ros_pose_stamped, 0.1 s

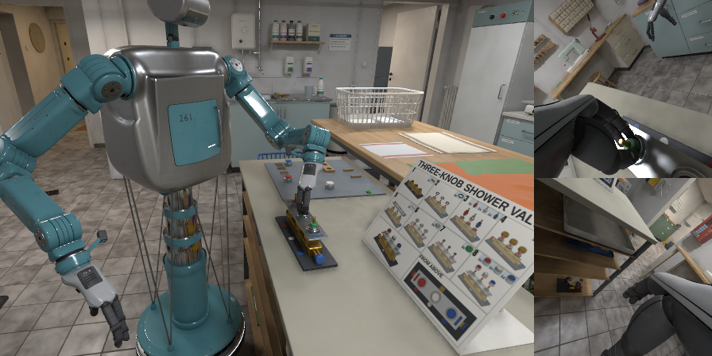R 331 -461 798, 0 0 -100, 100 0 0, 96, tips 15 -12 123, 21 106 124, 4 106 125. L 493 76 911, 0 0 -100, -41 91 0, 13, tips 15 -32 124, 24 -61 125, 6 -60 125. Base. Camera 915 -680 1337, -56 75 -36, 80 60 1
right_pose: {position: {x: 0.3306, y: -0.4607, z: 0.7981}, orientation: {x: 0.707, y: 0.707, z: 0.000, w: 0.000}}
right_gripper: {position: 0.0960}
right_thumb: {thumb_x: 0.0150, thumb_y: -0.0120, thumb_z: 0.1231}
right_index: {index_x: 0.0212, index_y: 0.1056, index_z: 0.1243}
right_middle: {middle_x: 0.0040, middle_y: 0.1063, middle_z: 0.1253}
left_pose: {position: {x: 0.4933, y: 0.0761, z: 0.9113}, orientation: {x: -0.210, y: 0.978, z: -0.001, w: 0.001}}
left_gripper: {position: 0.0134}
left_thumb: {thumb_x: 0.0150, thumb_y: -0.0319, thumb_z: 0.1241}
left_index: {index_x: 0.0237, index_y: -0.0605, index_z: 0.1255}
left_middle: {middle_x: 0.0056, middle_y: -0.0601, middle_z: 0.1251}
base: {forward: 0.0000, left: 0.0000, turn_left: 0.000}

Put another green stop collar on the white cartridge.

right_pose: {position: {x: 0.3307, y: -0.4607, z: 0.7981}, orientation: {x: 0.707, y: 0.707, z: 0.000, w: 0.000}}
left_pose: {position: {x: 0.4942, y: 0.0766, z: 0.9123}, orientation: {x: -0.210, y: 0.978, z: -0.001, w: 0.001}}
left_gripper: {position: 0.0122}
base: {forward: -0.0001, left: 0.0000, turn_left: 0.000}
